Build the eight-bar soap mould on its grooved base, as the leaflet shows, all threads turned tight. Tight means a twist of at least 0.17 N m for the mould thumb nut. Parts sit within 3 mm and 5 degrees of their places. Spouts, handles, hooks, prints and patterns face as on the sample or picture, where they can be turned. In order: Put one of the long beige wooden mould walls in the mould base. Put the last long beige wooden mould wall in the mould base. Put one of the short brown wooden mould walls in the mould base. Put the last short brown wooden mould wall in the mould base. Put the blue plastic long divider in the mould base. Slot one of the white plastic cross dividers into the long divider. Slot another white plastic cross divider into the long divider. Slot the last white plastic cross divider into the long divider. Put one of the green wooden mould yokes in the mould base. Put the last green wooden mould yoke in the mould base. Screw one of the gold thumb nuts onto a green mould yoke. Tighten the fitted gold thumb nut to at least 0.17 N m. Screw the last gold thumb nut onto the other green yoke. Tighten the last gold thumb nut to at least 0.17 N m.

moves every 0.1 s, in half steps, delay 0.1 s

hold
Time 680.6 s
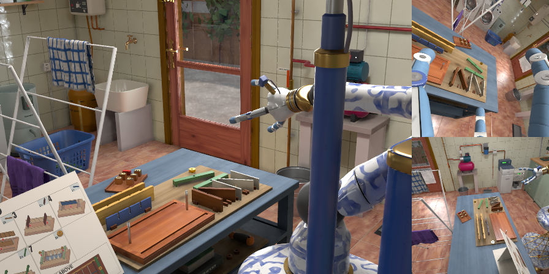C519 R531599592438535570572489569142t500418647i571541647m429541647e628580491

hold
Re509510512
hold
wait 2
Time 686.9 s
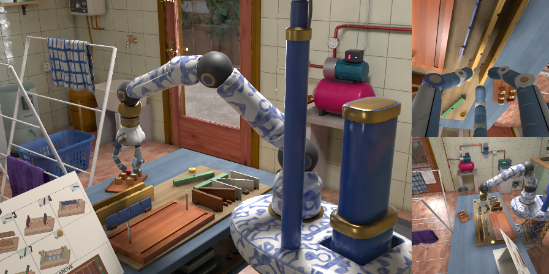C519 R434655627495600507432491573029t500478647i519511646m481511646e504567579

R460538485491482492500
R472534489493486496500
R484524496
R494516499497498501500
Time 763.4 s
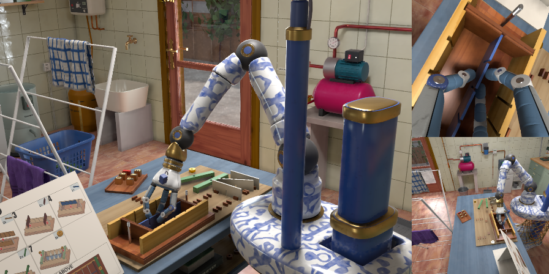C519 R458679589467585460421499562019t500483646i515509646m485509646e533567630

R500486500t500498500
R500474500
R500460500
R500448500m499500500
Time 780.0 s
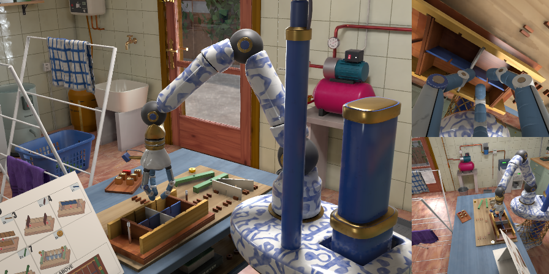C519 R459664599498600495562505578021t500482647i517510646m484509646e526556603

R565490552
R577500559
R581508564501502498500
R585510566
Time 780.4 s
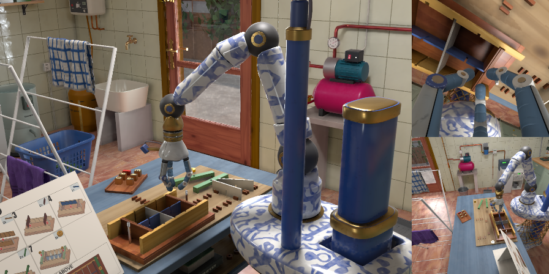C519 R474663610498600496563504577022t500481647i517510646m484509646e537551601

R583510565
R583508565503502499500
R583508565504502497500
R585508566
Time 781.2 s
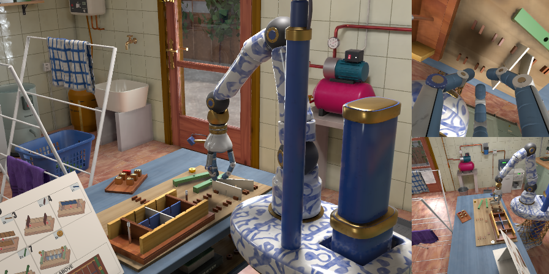C519 R508667637499600497565503576022t500481647i517510646m484509647e551548599

R553522541
R538520530
R524518518
R513514510
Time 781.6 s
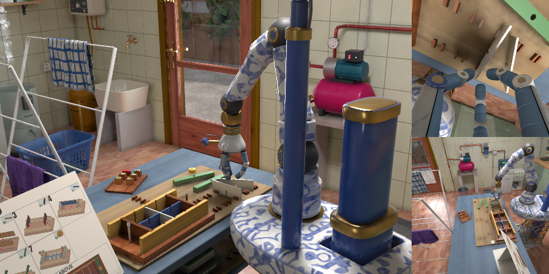C519 R518671646500600498565501576022t500481647i517510646m484509646e554549604

R505510503
hold
hold
hold
R498506499
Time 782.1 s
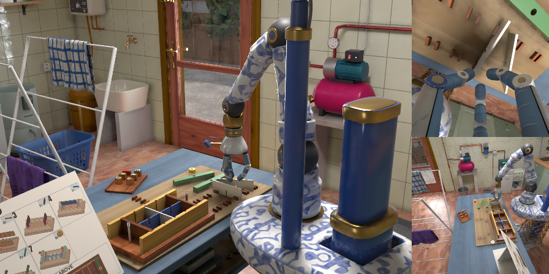C519 R520673646500600499565501576022t500481647i517510646m484509647e554549606

R498514499501502498500
R498522499
R500528500
R500528500
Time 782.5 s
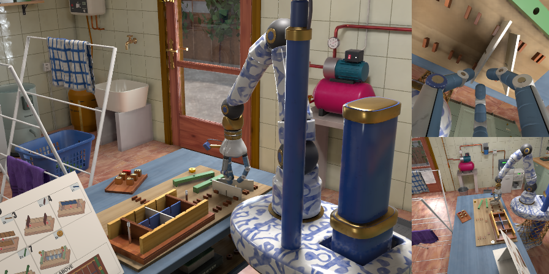C519 R519676646501600499566500575022t500481647i517510646m484509647e552550608

R501526498t500503500i498499500m502499500
R501518498t500505500i496498500m504498500
R500512500t500505500
Rt500505500i496498500m504497500
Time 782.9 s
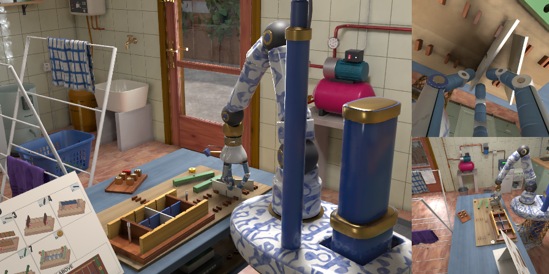C519 R519681646501600499566500575018t500483647i515509646m485509647e551552612

Rt500505500i496498500m504497500
Rt500505500i496498500m504497500
Rt500505500i496497500m505497500
Rt500500499i496497500m505497499
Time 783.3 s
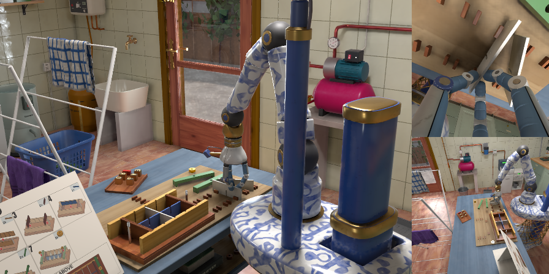C519 R519682646501600499566500575009t500489647i511507647m489506647e551552613

Rt500499499i500499500m506496499
Rt500506497i496497497m506496496
Rt500514494i488492492m513492491
Rt500520490i480488486m520488485
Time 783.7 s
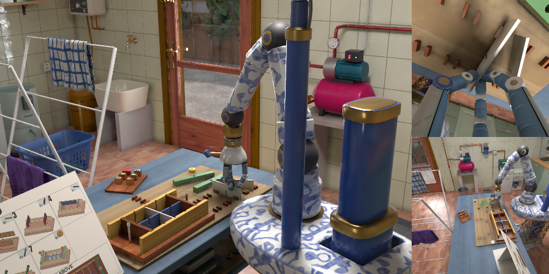C519 R519682646501600499566500575005t500488647i509505647m493505647e551552613

Rt500520489i479487485m520486484
hold
hold
R500494500i481487486
R500486500
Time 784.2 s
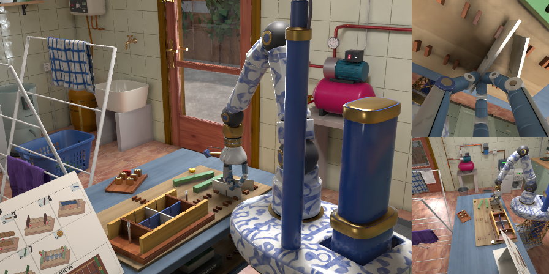C519 R519682646501600499566500575000t500491646i506505645m495505646e551552613

R500476500
R501472498
R500476500
R500482500
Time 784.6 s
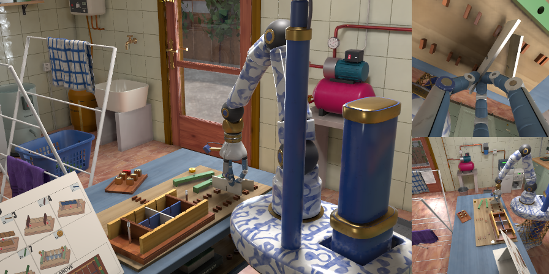C519 R519677646501600499566500575000t500491646i506505645m495505646e552551609

R500490500
hold
hold
hold
R495496497
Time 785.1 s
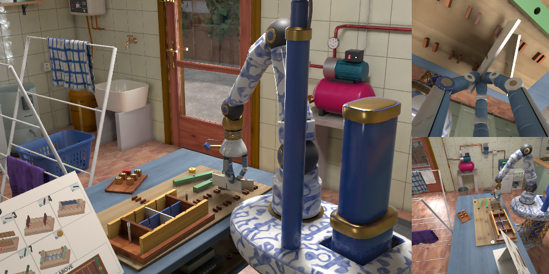C519 R519675646501600499566500575000t500491646i506505645m495505646e552550607

R489490491
R477482480t500519489i481488486m519485485
R465476469
R450468454499498502500
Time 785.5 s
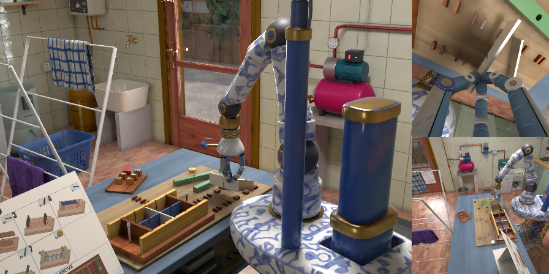C519 R516673643501600499566500575000t500491646i506505645m495505646e552549605

R438464442
R432460432
R431458427
R433458423496500503500
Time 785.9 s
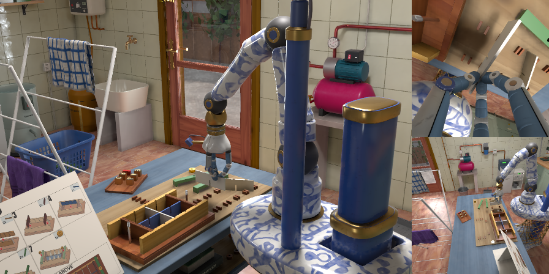C519 R503665630500600499565500576000t500491646i506505645m495505646e551547596

R434460422496498503500
R434460422m518485485
R435460420
R436462423498500503500
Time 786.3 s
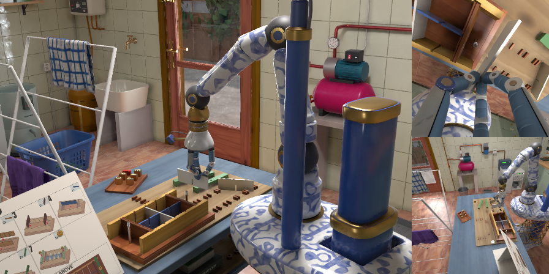C519 R489656614500600499564501577000t500491646i506505645m495505646e550546589

R438468431
R445484442
R456502452499498502500
R470524467e473510531
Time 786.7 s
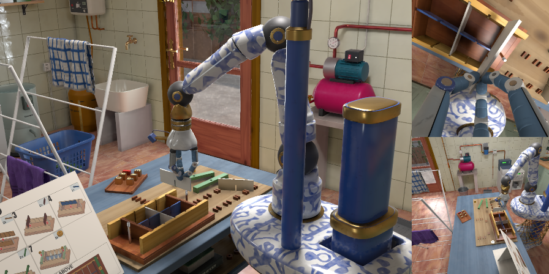C519 R477651600498600498564502577000t500491646i506505645m495505646e548546589

R482538479
R491544491
R498544495
R501534498
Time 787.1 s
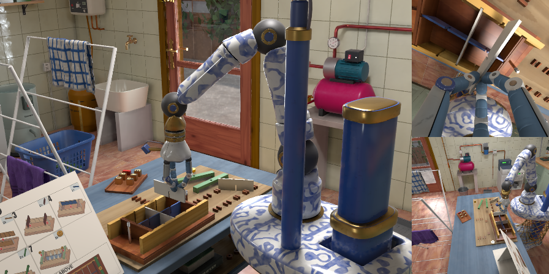C519 R474659596498600498564503577000t500491646i506505645m495505646e542549595

R500520500t499520488i482488486m517484485
R500508500
hold
R502500501
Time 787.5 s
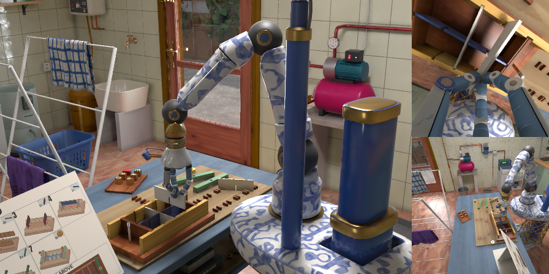C519 R474663596498600498564503577000t500491646i506505645m495505646e539550597

hold
hold
hold
R500500500500498500500
R500502500
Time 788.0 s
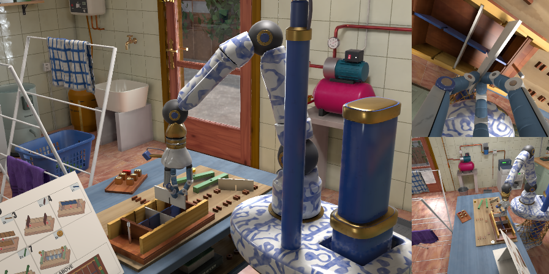C519 R474663596498600498563503577000t500491646i506505645m495505646e539550597

R500502500500498500500
hold
hold
R500500500
R500502500498498499500
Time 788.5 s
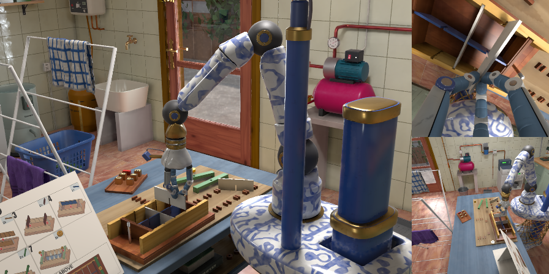C519 R474664596498600498562503578000t500491646i506505645m495505646e539550597

R498504499
R498506499
R500508500
R502508501t499520488i482488487m516484486
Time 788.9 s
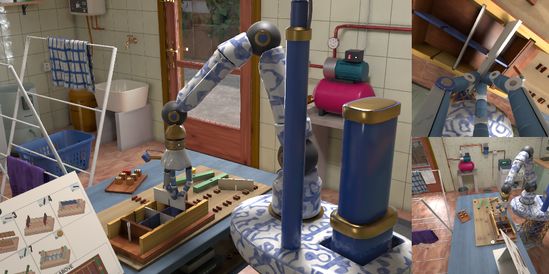C519 R474665596498600497562503579000t500491646i506505645m495505646e538550598

R502506501
R500504500t500519489i481487485m520487484
hold
hold
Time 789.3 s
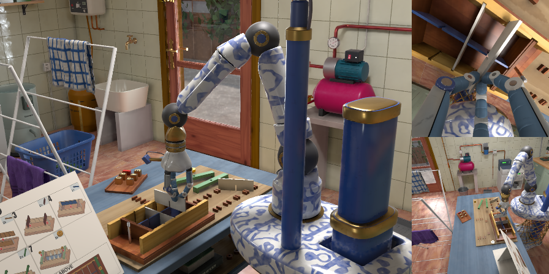C519 R474666596498600497562503579000t500491646i506505645m495505646e537551599

hold
R500500500
R500504500
R500508500
R500510500
R500510500
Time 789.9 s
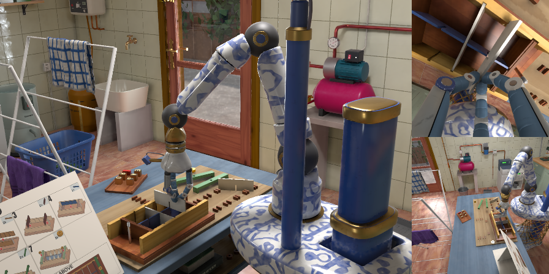C519 R474667596498600497562503579000t500491646i506505645m495505646e536551599

R500510500
R500510500
R500510500
R500510500
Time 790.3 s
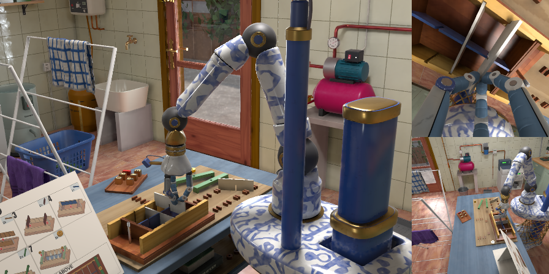C519 R474669596498600497562503579000t500491646i506505645m495505646e535552601

R502510501
R502510501
R500510500
R500510500
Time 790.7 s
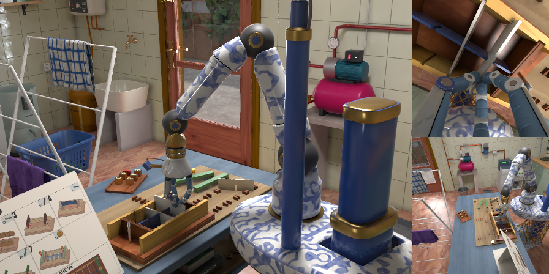C519 R474671596498600497562503579000t500491646i506505645m495505646e534552601

R500510500
R500510500
R500510500
R500510500
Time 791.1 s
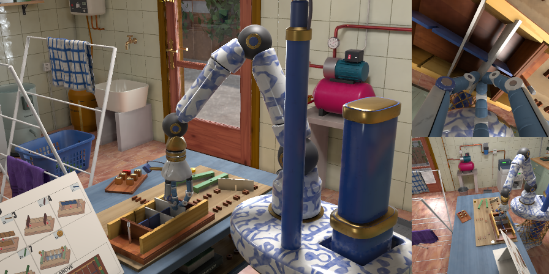C519 R474674596498600497562503579000t500491646i506505645m495505646e532553602

R500510500
R500510500
R500508500
R500506500
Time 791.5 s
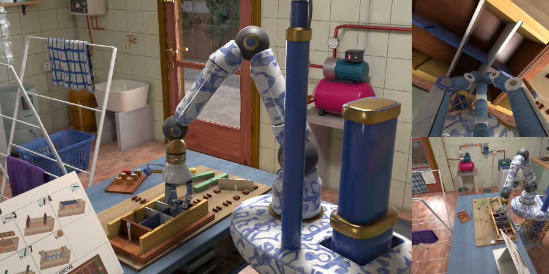C519 R474676596498600497562503579000t500491646i506505645m495505646e531554603

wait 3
Rt500510495i490493493m510493493
Rt500501500i499500500m501500500
Rt500499500i501500500m499500500
Rt500498500i501500500m499500500
Rt500498499i502500499m498500499
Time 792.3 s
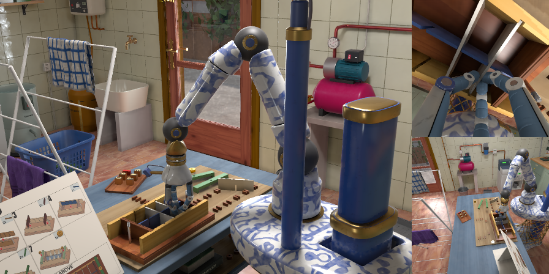C519 R474677596498600497562503579003t500490647i507506646m494507647e530554603

Rt500498499i502501499m498501499
Rt500498499
Ri501500500m498501500
hold
